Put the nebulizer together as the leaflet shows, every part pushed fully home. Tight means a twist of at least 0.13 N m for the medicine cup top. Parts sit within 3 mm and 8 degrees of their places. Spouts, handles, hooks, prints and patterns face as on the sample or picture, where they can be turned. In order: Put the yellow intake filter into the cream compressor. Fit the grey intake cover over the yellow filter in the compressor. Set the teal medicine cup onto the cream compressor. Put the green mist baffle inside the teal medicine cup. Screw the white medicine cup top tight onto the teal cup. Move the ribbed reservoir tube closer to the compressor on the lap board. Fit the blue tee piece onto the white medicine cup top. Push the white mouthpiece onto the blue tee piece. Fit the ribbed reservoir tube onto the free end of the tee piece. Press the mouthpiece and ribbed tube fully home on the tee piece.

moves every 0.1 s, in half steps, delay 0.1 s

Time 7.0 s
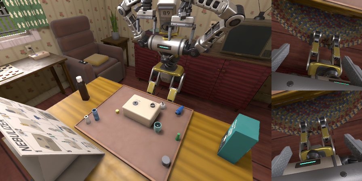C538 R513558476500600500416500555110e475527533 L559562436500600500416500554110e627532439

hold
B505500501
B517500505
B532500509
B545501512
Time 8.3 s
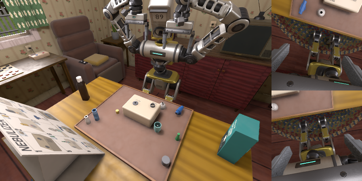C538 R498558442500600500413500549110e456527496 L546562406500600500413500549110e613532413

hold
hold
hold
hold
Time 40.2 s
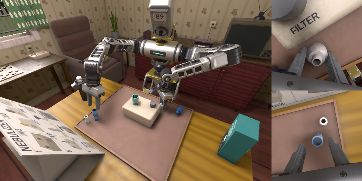C538 R438622366486597478416500554048e451568450 L534643386500600500479500598041e602563385

R537498535492500506500 L500448500500496500500e507474513
R553496552489500507500e467442561 L496426499500494500500e510470516
R562498563487500507500e477440562 L490414497500490500500e503468518
R569500567487498507500 L471416493501488498500e481466515
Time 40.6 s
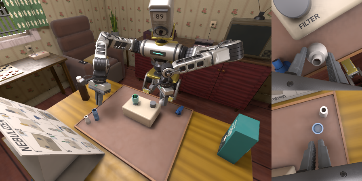C538 R447621374481594472416500555007e445557462 L534630386499600500476500597041e604556388

R571502568487498507500 L449424490501488498500e453470511
R572502566489500509500 L431434487500488500500e437474508
R572500564489500509500 L423442485500488500500e428478509
R580498554487500509500 L421446484500488500500e421482511
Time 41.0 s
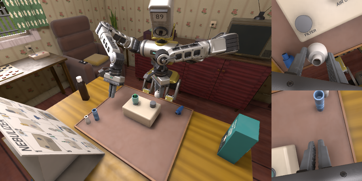C538 R463621389475589462416500554007e446546471 L522614383500600500467500594041e590550391

R586500541485500508500 L419446485499490502500e420486515
R593500518487500509500 L419446483499490502500
R594498500487500509500 L422450482500488500500
R579500487489502507500 L431474485500488500500
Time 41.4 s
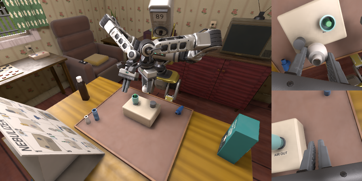C538 R479621396470584454416500554007e454540469 L506603381500600500460500592041e577548393

R560500483490502505500 L443500489497492501500
R533500487 L463524491497496501500
L485538495
L496528499
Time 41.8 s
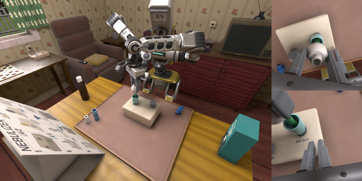C538 R493620393466579448416500555007e466538462 L493603378500600500454500589041e563552395

L500510500
L500500500500498500500
R500500500
hold
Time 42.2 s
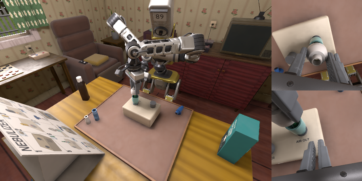C538 R492620393466579448416500555007e465539462 L493606378500600500454500589041e563553395

L500502500
L501512498e502498501
L503524499e503502497
L502526501e504506495
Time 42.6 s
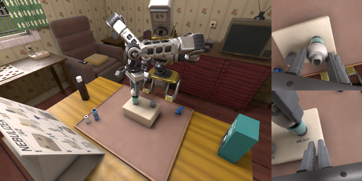C538 R492620393466579448416500555007e465538462 L493608378500600500453500589041e563553395

L500524500e502508494
L500520500e501506496
L500518500
L500512500
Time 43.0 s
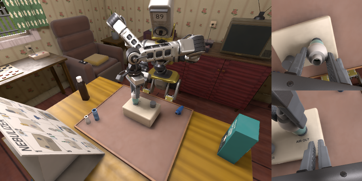C538 R492621393466579448416500555007e465539462 L493613378500600500453500588041e564554394

hold
hold
R498514499 L500506500500524500500
R498528499 L500506500500550500500
R500528500 L500506500502574501500e502512492
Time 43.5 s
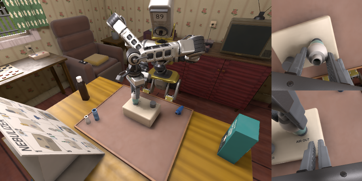C538 R492622393466579448416500555007e466540460 L493613378500600499465500594041e564556393

R500520500 L500506500500592500500
R500516500 L500506500500600500500
R500514500 L500506500501602498500e499516491
R499514502 L500506500501602498500
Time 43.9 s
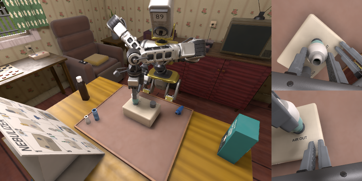C538 R492626393466578448416500555007e466541459 L493613378500600500531500595041e564559391

L500506500500602500500
L500506500500602500500e502514492
L500506500501602498500
L499506502501600498500
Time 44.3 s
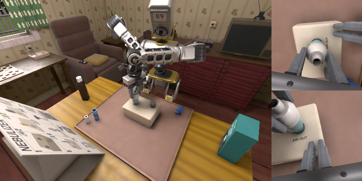C538 R492626393466578447416500555007e466541459 L493613378500600500583500555041e565561390

L499506502500600500500e502512494
L501506503500602500500
L502506501501602498500
L502506501501602498500e499512496
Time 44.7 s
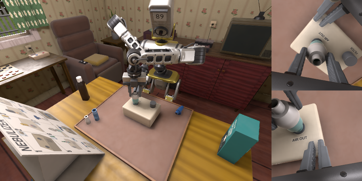C538 R492626393466578447416500555007e466541459 L493613378499600499597500474041e565565388

L502506501501600498500
L502506501501584498500
L502506501501562498514e499506497
L502506501501534498500
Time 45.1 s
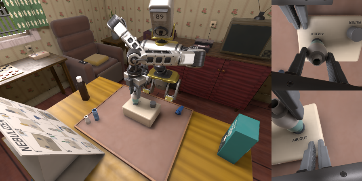C538 R492626393466578447416500555007e466541459 L493613378500600500560500420045e564567387

hold
hold
L499500497500496500500
L498500499500476500500
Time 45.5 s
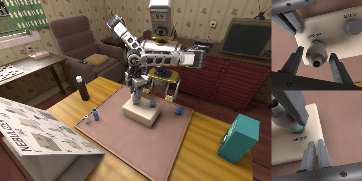C538 R492626393466578447416500555007e466541459 L494614378500600500552500415055e565567387

L500500500500450500500
L500500500500424500500e501488504
L499500497500404500500
L499500497500396500500
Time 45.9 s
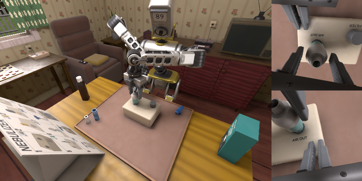C538 R492626393466578447416500555007e466541459 L494614378500600499584500446055e564565388

L499502497500396500500e503488505
L501502498500394500500
L500500500502394501500e500484506
L498502499500394500500
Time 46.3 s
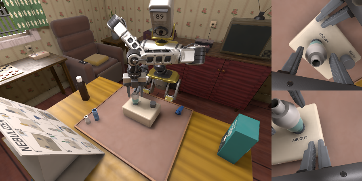C538 R492626393466578447416500555007e466541459 L494614378500600500597500523055e565562389

L498500499500394500500
L500502500500394500500e500486506
L501500498500394500500
L499500497500396500500e499482510
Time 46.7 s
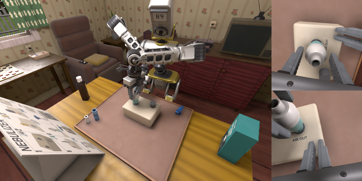C538 R492626393466578447416500555007e466541459 L494614378500600500551500586055e564559391

L499502497500394500500
L500500500500394500500e499482510
L500502500502394501500
L499500497502394501500e496482511
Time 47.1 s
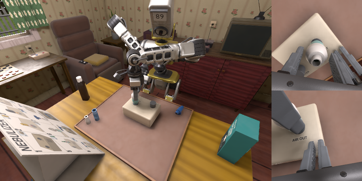C538 R492626393466578447416500555007e466541459 L493614378500600500474500597055e564556393

L499502497500394500500
L499500497500396500500
L501502498500396500500e495482515
L500500500500394500500
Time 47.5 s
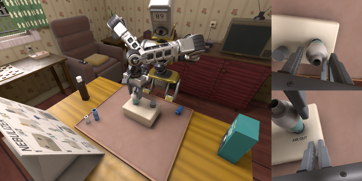C538 R492626393466578447416500555007e466541459 L493614378500600500413500548055e563552395

L500500500500394500500e499494504
L499502497500394500500e501504496
L501502498500398500500
L500500500500414500500
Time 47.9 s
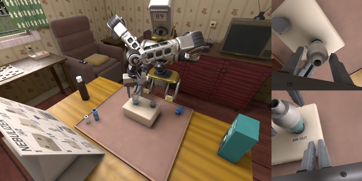C538 R492626393466578447416500555007e466541459 L494614378500600500404500471055e563551396

L498500499500436500500e502508494
L499502497500466500500
hold
L500500500500498500500
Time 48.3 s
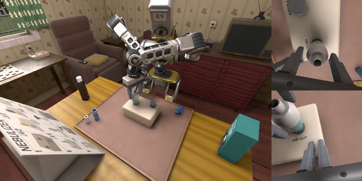C538 R492626393466578447416500555007e466541459 L493614378500600500423500436055e563552395

hold
hold
hold
L499502497500500500482
hold
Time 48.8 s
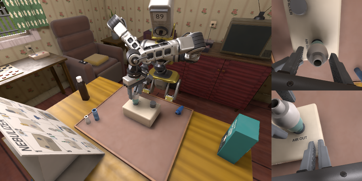C538 R492626393466578447416500555007e466541459 L493614378500600500423500436055e563552396

hold
hold
L500502500502514501500
L500502500502538501500
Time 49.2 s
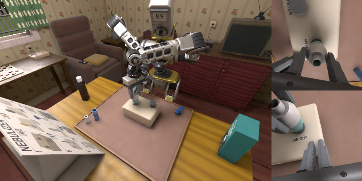C538 R492626393466578447416500555007e466541459 L493614378500600499423499437041e563552395

L502502501500562500500
L502502501501586498500
L500502500501600498500e500514492
L500502500501604498500
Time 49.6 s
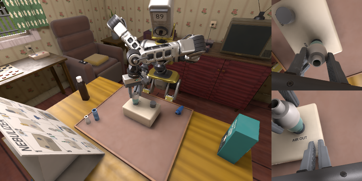C538 R492626393466578447416500555007e466541459 L493614378500600500401500485041e564555393

L502502501500604500500
L502502501500604500500e503514490
L500502500501604498500
L500502500501604498500
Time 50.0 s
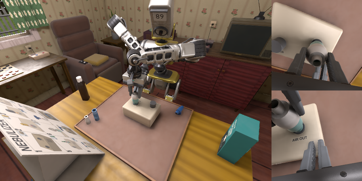C538 R492626393466578447416500555007e466541459 L493614378499600499420500559041e564559391

L500502500501604498500e500514494
L502502501501604498500
L502502501501604498500
L500502500500606500500e500512494
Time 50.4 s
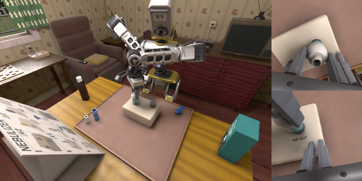C538 R492626393466578447416500555007e466541459 L493614378500600500485500599041e565563389

L500502500500606500500
L502502501501604498500
L500502500501604498500e499510497
L500502500500604500500
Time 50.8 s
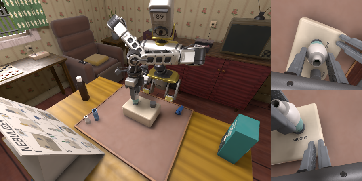C538 R492626393466578447416500555007e466541459 L493614378500600500560500580041e564565388

L500502500500606500500
L501502503501608498500e499510497
L501502503501596498500
L501502503501578498500
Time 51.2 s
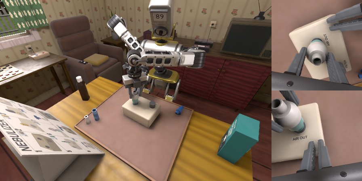C538 R493626393466578447416500555007e466541459 L493614377499600499599501516042e565567387

L502502501501552498500
L504502501501524498500
L504502499
hold
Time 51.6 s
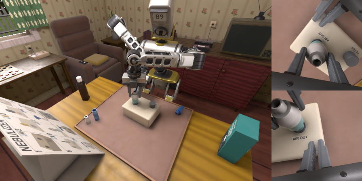C538 R493626393466578447416500555007e466541459 L493614378499600499599501486042e564568387

hold
L504502499501502498517
hold
R498514499 L503502499
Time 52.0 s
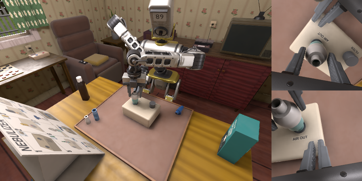C538 R493626393466578447416500555007e466541459 L494614378500600500599500485059e565569387

hold
hold
hold
L499502497500488500500
L499502497500468500500e499492502
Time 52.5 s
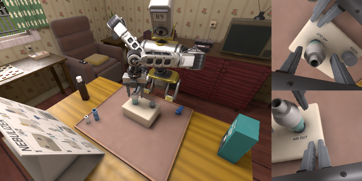C538 R493626393466578447416500555007e466541459 L494614378500600500599500488059e565569387

L498500499500446500500
L498500499500424500500
L501502498500412500500e501492503
L501502498502410501500
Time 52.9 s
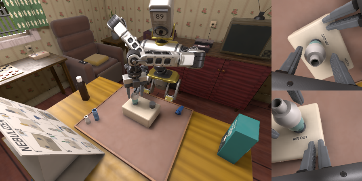C538 R493626393466578447416500555007e466541459 L493614378500600500595500532059e564567387

L498500499502410501500e500484506
L499502497500408500500
L499500497500408500500
L500500500500410500500
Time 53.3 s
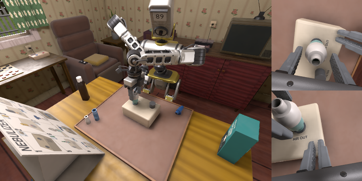C538 R493626393466578447416500555007e466541459 L493614378500600500545500589059e565564388

L500502500500418500500e498486506
L498502499500434500500
L499486497500458500500
L499462497502482501500
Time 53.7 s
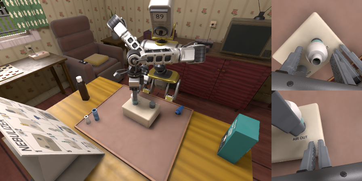C538 R493626393466578447416500555007e466541459 L493613378500600499497501600059e565562389

R492502500 L511446493
R479482502505500497500 L529442480
R450470499508500494540 L549470465
R423478499513500491500e436502543 L564516457e558504480
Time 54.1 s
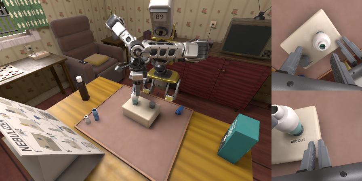C538 R487622393468580450416500555025e461540463 L499603374499600500495500600059e569558389

R403494495515500492500e433514542 L566546455e563514478
R399498490513500491500e434524536 L556546461
R400498484516500490500 L537530476
R406498471516500490500 L516512490
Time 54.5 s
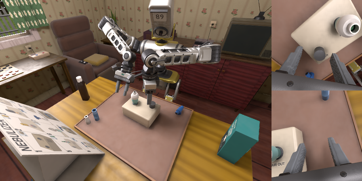C538 R466621391474588460416500555047e447545471 L511611366499600500496500600059e581561385

R413500456516500490500
R422500440516500490500 L500502500
R431500433515498492500
R440502429513498493500
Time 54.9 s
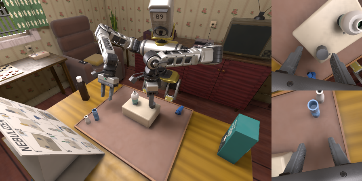C538 R448621379481594471416500554047e443556464 L512612365500600500496500600059e581562385

R450500432511500493500
R458500441510500495500
R468500455507500498500
R482500476503500499500
